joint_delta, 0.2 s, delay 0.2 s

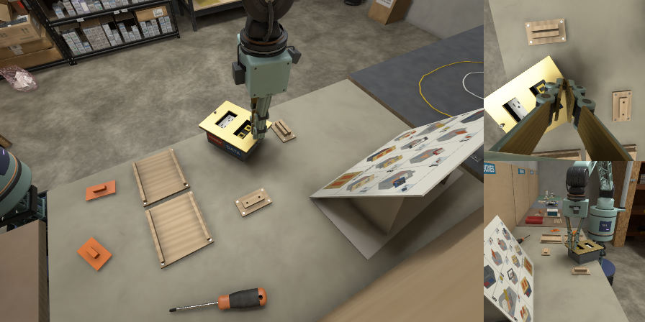R joints 26 56 64 0 59 167, 922 -436 96, 0 0 -100, -23 -97 0, 7. Torso joints 140. Base. Camera 689 -809 570, 25 52 -82, 89 -45 -1

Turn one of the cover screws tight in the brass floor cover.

R500500500500500500515 B500500500
